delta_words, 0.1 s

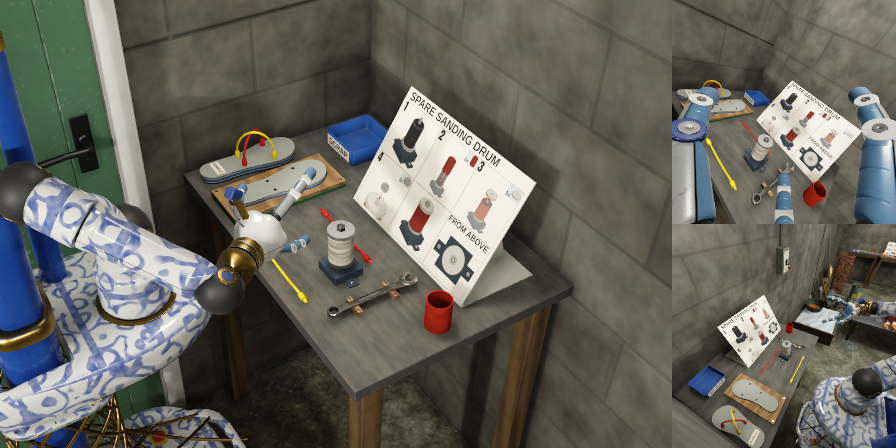R -90 911 1151, 34 7 94, 93 7 -35, 142, tips 0 -82 147, 71 41 147, -71 41 147. Base. Camera 1248, 0 64 77, 100 0 0

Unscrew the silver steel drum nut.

R right 4 down 5 away 7 tipnear 2 tipleft 4 close 2t500506500i495497500m505497500
